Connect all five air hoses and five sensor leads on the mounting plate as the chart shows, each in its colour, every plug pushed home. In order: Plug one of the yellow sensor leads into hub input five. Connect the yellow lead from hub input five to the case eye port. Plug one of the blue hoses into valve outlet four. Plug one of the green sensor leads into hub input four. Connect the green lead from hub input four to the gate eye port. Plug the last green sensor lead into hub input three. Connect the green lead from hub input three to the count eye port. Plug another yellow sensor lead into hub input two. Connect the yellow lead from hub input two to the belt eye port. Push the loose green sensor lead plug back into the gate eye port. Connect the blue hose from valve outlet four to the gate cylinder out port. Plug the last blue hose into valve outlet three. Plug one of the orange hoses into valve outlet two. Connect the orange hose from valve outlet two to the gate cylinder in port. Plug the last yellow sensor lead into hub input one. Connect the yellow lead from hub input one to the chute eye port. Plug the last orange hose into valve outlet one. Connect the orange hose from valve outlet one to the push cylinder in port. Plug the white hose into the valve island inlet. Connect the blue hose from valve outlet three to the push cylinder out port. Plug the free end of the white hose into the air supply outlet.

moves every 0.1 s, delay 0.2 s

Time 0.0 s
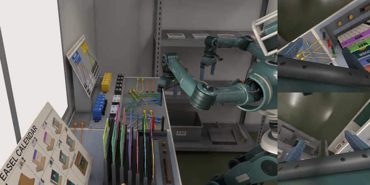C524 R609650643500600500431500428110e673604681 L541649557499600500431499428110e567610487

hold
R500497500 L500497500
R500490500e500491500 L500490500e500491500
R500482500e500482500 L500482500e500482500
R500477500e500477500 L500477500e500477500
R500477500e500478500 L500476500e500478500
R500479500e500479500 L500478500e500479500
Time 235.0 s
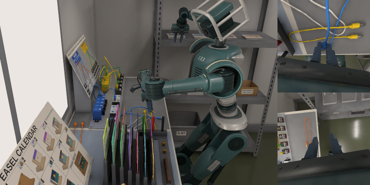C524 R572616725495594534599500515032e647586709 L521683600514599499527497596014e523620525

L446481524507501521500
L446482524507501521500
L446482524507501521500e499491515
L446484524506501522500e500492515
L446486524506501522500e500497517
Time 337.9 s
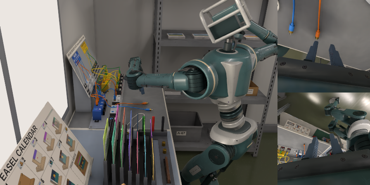C524 R640617658481596481570500429032e714602656 L513682655528595514470495595032e501629571

L501509500500500497500
L500503500
hold
hold
L501502498
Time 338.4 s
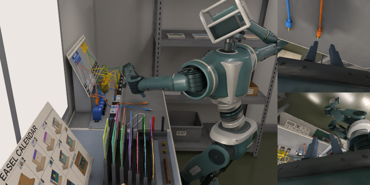C524 R640617658481596481570500429032e714602656 L515687655545588515468500595032e503634572

L503504496500501500500
L506507492e496502493
L507509490500502500500e495501491
L505513492500502500500e498505494
L503517496500502500500
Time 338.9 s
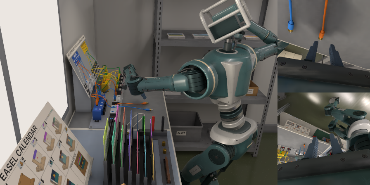C524 R640617658481596481570500429032e714602656 L516690653545588514469500595032e503635570

L502518498
L501517499
L500513499
L500508500
L500504500
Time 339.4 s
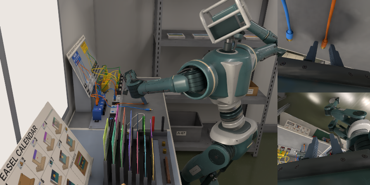C524 R640617658481596481570500429032e714602656 L518698651545588513472500596032e503639569

hold
hold
L500500500500500500475
hold
hold
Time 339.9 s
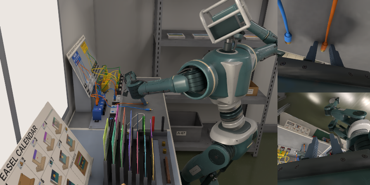C524 R640617658481596481570500429032e714602656 L518700651545588513472500596032e504640569

hold
hold
hold
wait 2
L500491500
L499481500500500502500
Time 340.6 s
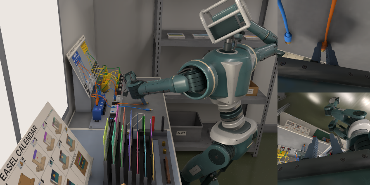C524 R640617658481596481570500429032e714602656 L518700651545588513472500596014e504640569

L496474499500501509500
L492473496500502516500
L483473489499503524500
L474475482498503529500
L468476477497503531500e488469486
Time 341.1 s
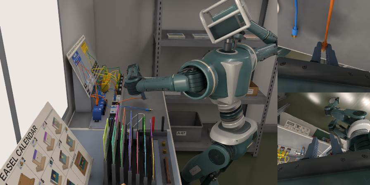C524 R640617658481596481570500429032e714602656 L515688649529595513474495596014e500633567

L465478473497504531500e489471483
L464480472496504531500e491474483
L464482472495503530500
L464485472494503531500
L464488472493503531500
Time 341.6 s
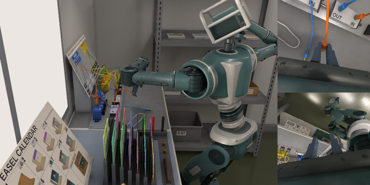C524 R640617658481596481570500429032e714602656 L497677636472596508486488598014e494618559

L467493474493502532500
L470499478493502532500
L476510485492501531500
L481518491492501527500
L480519496495500517500
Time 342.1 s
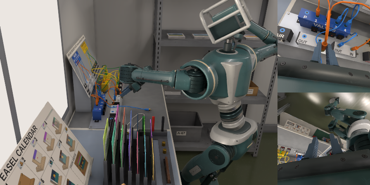C524 R640617658481596481570500429032e714602656 L480673623427568501496494600014e493614555

L478516498498500506500
L481510499
L487504499
L493501500
hold
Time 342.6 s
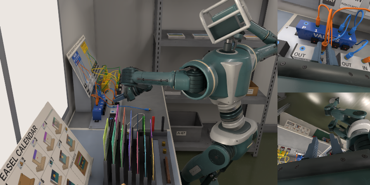C524 R639617658481596481570500429032e714602656 L468681621412547497497500600014e494619559

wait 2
L501501500
L502503500500500499500
L503504501
L502504501
L501504501
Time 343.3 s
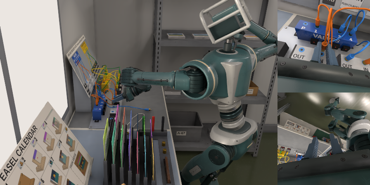C524 R640617658481596481570500429032e714602656 L468682621412547497497500600014e494620559

L501505500501500499500
L500505500
L500505500500500500500e501498503
L500505500e502500505
L500506500
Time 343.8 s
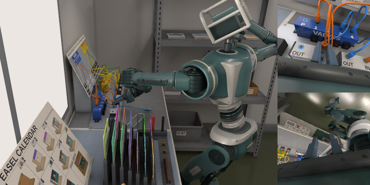C524 R640617658481596481570500429032e714602656 L468684621413548497497499600014e495621559

L500507500
L501508499
L501508499
L501510499
L501511499
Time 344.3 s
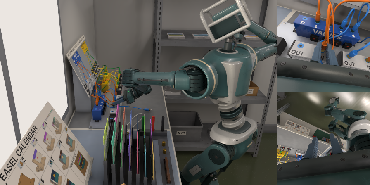C524 R640618658481596481570500429032e714602655 L468686621412547497497499600014e495621560

L502513499
L502512499
L502513499
L502515499
L502518499
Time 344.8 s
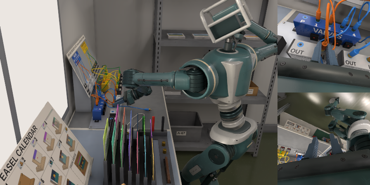C524 R640617658481596482570500429032e714602655 L469687621411546497496499600014e496623561

L502519499
L498502501500500499500
hold
L499502501500500499500
hold
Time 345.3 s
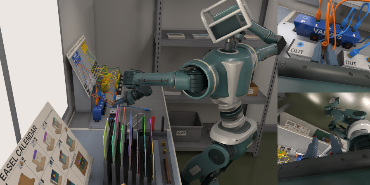C524 R640618658481596482570500429032e714602655 L469687621410544497496499600014e496623562

hold
hold
L500500500500500500500
hold
hold
hold
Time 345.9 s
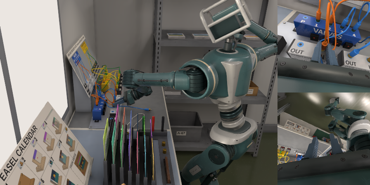C524 R640617658481596481570500429032e714602655 L469687621411545496496499600014e496623562

hold
L499501500500500500513
L499501501
hold
L499501500
hold
L500500500
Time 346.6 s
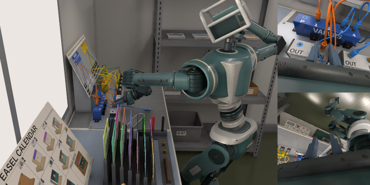C524 R640617658481596481570500429032e714602655 L468688621411545496496499600027e496623562

L504496500
L510491500
L517484500499502497500
L525476500495505493500
L530468496491508489500
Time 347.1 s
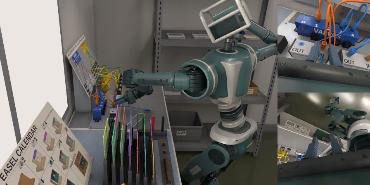C524 R640617658481596481570500429032e714602655 L471685621411545497496500600027e496622562

L533462491489510486500
L533457487489511485505
L533455484490511486500
L533455483491511486500e498464477
L534456482492511486500e502459479
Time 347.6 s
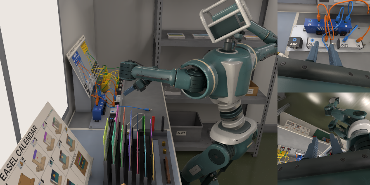C524 R640617658481596481570500429032e714602655 L488665617423564502515515598031e493609554

L535457482492512486500e505460479
L537458481492514486500e507462477
L539461480492515485500e507470476
L540463479492516485500e505480476
L540466480493519483500e505487476
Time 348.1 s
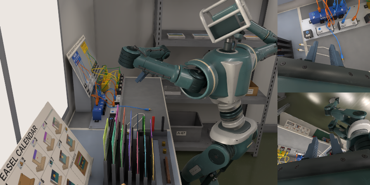C524 R640617658481596481570500429032e714602655 L507641606442581508543522588032e494589542

L539470481494522482500
L532477485495524481500
L522486491496524482500
L512494497497521484500
L506498500499515488500
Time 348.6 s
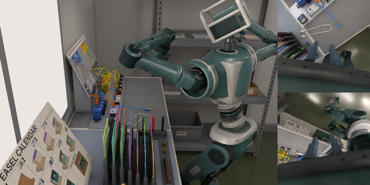C524 R640617658481596481570500429032e714602655 L526626596475596514578512561032e496583528

L503500500500509493500
hold
L500500501500501499500
L500500501
hold
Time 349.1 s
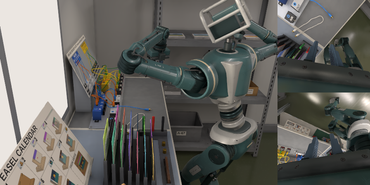C524 R640617658481596481570500429032e714602655 L528625596492598516590500544032e495588523

B500500503
B500501510
B499502521
B499503533
B499504544
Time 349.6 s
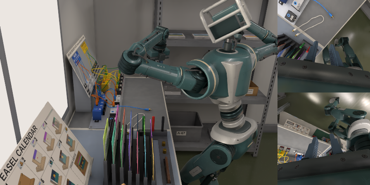C524 R638618658481596481571500430032e713602656 L528625594492598516589500546032e495588522

B499506554
B499506561
B498507567
B498507572
B498507576
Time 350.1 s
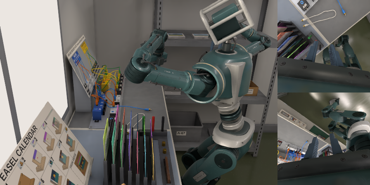C524 R618617658485596478584500445032e695602670 L523625574489598514579499562032e504588499

B498507578
B498508577
B498508576
B498507573
B498506568
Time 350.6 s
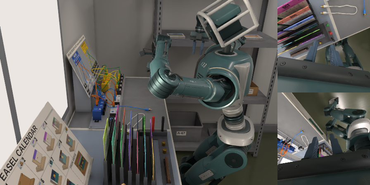C524 R591617651492596474596500471032e660602684 L523625543486598511557499582032e526588466

B499506561
B499505552
B499504543
B499503533
B500502522
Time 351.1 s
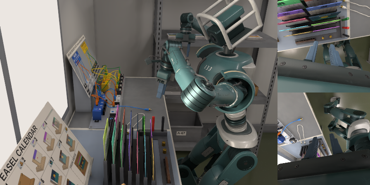C524 R570617640499596473600500494032e629602688 L530625519484598507537499593032e552588444

B500501510
hold
hold
R494503495498502500500 B500500500
R486508488496503501500
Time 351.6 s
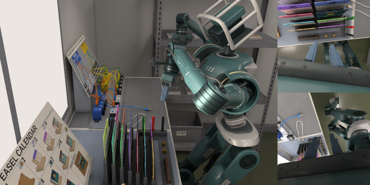C524 R566617636500596473600500500032e620602688 L532625514483598506532499595032e561588439

R476515480496503501500
R467521473496503501500
R460526467495503501500
R457528464495503501500
R456529463496503501500
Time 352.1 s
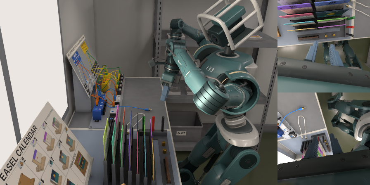C524 R554625627497595467600501495032e609603690 L533625514483598506532500595032e561588439

R456529463496504500500
R457530464496504500500
R457531464497503501500e451529480
R457532465497503502500
R457533465497503501500
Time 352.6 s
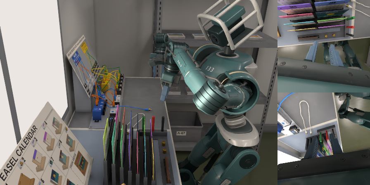C524 R531641607495592461599501489032e575620686 L532625514483598506532500595032e561588439

R457535466496503501500
R458535467496503501500
R459536467497503501500
R459537467497503501500
R459538468496504501500
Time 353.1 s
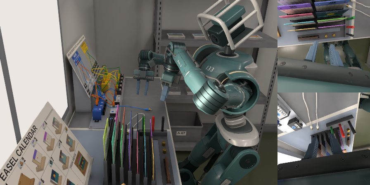C524 R509659588492589455599501485032e555634672 L532625514483598506532500595032e561588439

R461538469495504502500
R466538473494505502500
R472537479492506501500
R483531489493506501500
R494524497496504501500
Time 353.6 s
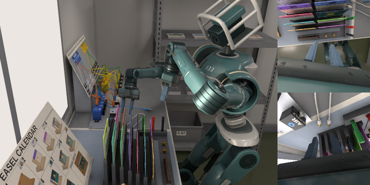C524 R489679571488584447597500478032e545647656 L532625514483598506532500595032e561588439

R499513500
hold
hold
hold
R500502499500502500497
R500506497500504500500
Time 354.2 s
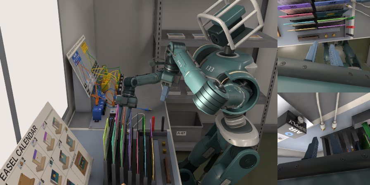C524 R486688569485581443596500473032e547652653 L532625514483598506532499595032e561588439

R500512494500505500500
R499517494500506500500
R499520496500505500500e503506498
R500520499500503501500
R500516500
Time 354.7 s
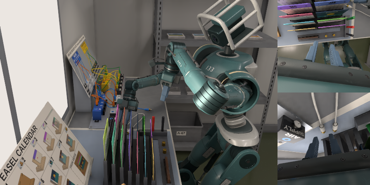C524 R486691567481581444595500467029e548655652 L532625514483598506532499595032e561588439

R500511500500501500477
R500505500
hold
hold
hold
